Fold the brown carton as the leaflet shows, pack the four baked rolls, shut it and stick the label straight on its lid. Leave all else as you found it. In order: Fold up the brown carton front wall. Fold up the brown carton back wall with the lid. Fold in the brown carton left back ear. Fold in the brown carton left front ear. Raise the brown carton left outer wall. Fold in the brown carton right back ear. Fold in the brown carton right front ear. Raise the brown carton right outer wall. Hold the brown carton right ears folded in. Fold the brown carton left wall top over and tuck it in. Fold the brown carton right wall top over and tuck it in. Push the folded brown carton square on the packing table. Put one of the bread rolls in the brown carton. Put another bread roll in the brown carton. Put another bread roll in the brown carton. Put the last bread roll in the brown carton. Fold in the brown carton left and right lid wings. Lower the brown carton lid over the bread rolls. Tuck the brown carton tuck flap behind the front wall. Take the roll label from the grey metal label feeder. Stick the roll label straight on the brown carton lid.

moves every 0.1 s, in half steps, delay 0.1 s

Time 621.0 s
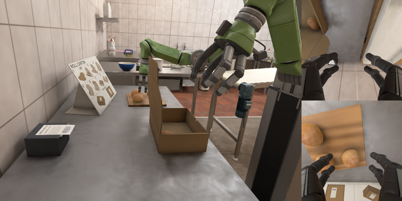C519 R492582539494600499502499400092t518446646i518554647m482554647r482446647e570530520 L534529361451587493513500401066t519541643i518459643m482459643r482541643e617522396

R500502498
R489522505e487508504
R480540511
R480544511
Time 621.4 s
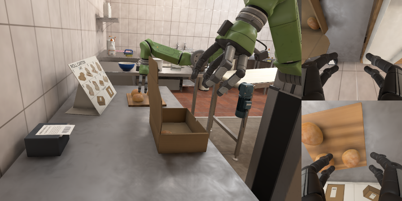C519 R491584540493600500502500400092t518446646i518554647m482554647r482446647e569531520 L535529361451587493513500401066t519541643i518459643m482459643r482541643e617522396

R485538506
R494536503
R496532499
R496532499
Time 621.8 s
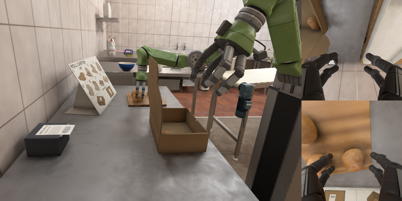C519 R487594542494600500502500400092t518446646i518554647m482554647r482446647e566531521 L534529361451587493513500401066t519541643i518459643m482459643r482541643e617523396

R496532497
R498520500
hold
hold
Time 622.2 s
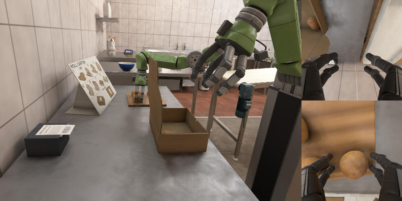C519 R486600541493600500502500400092t518446646i518554647m482554647r482446647e565532521 L534529361451587493513500401066t519541643i518459643m482459643r482541643e617523396

hold
hold
hold
R502498498
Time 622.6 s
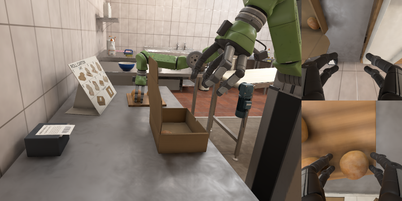C519 R486600542493600500502500400092t518446646i518554647m482554647r482446647e565532521 L535529361451587493513500401066t519541643i518459643m482459643r482541643e617523396

hold
R502496498
R502496498
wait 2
Rt501521500i500484500m500483500r500517500
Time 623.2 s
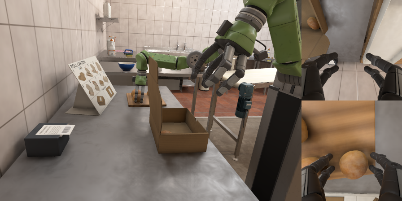C519 R486600541493600500502500400092t518446646i518554647m482554647r482446647e565532521 L534529361451587493513500401066t519541643i518459643m482459643r482541643e617523396

Ri500483500
Rt500517500i500483500m500483500r500517500
Ri500489500m500490500r500510500
hold
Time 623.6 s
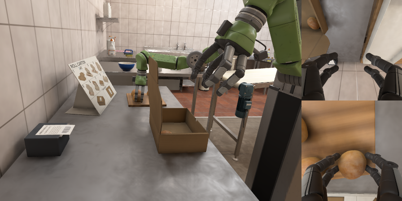C519 R486600541493600500502500400058t519465647i518539647m482539647r482461647e565532521 L534529361451587493513500401066t519541643i518459643m482459643r482541643e617523396

Rr500504499
hold
hold
hold
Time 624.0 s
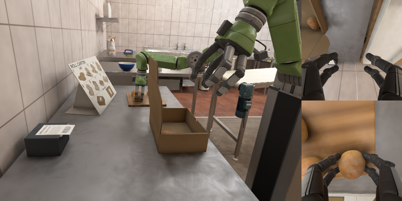C519 R486600541493600500502500400052t518466647i518534647m482534647r482465647e565532521 L534529361451587493513500401066t519541643i518459643m482459643r482541643e617523396

R508466499
R514434500i500499499
R518420498
R524422489
